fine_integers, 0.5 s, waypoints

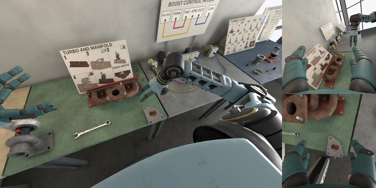R 389 -216 188, 25 19 -95, 6 -98 -18, 110, tips 19 -63 131, 19 63 131, -19 63 131, -19 -63 131. L 420 171 391, 41 -91 -8, -85 -35 -40, 112, tips 19 66 131, 19 -66 131, -19 -66 131, -19 66 131. Base. Head -25 54. Camera 119 -31 633, 53 -25 -81, -42 -91 0
38932,-21608,18844,-29322,-559,-3796,10983,1858,-6312,13083,1857,6292,13139,-1857,6290,13140,-1857,-6294,13138,42016,17131,39066,14300,-14125,17240,11170,1856,6612,13103,1857,-6616,13100,-1857,-6616,13100,-1857,6616,13100,0,0,0,-4358,9435

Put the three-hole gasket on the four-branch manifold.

33161,-22445,11249,-31407,1322,-13,10977,1858,-6324,13080,1857,6345,13103,-1857,6345,13103,-1857,-6344,13103,42005,17123,39069,14282,-14127,17254,11170,1856,6612,13103,1857,-6616,13100,-1857,-6616,13100,-1857,6616,13100,0,0,1,-4350,9436
